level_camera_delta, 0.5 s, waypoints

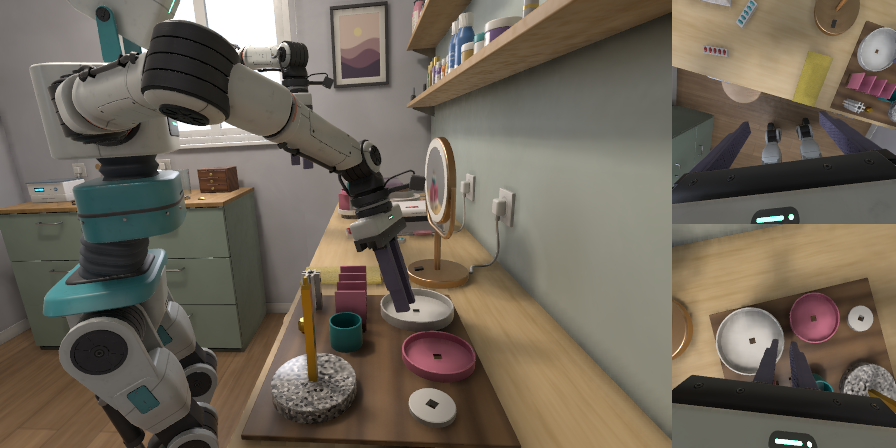R 106 295 563, 27 95 -15, -47 0 -88, 21. L -95 70 928, 0 100 0, 33 0 -95, 128. Base. Camera 361, -1 25 97, 100 5 0

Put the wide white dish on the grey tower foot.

R499536500500500499500 B500500500
